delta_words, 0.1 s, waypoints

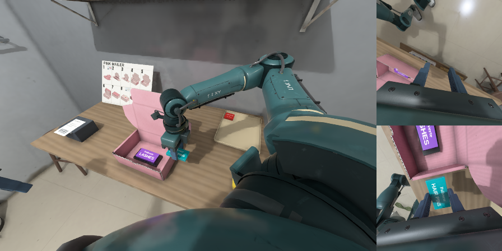R -39 383 289, 1 100 0, 37 -1 93, 41. L -457 344 144, 21 97 15, -97 19 14, 46. Base. Head -40 41. Camera 514, 0 66 75, 100 0 0

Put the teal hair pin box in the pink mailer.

R left 66 down 1 away 22 ccw 4 close 4 L away 1 tipaway 0 B500500500 E503500
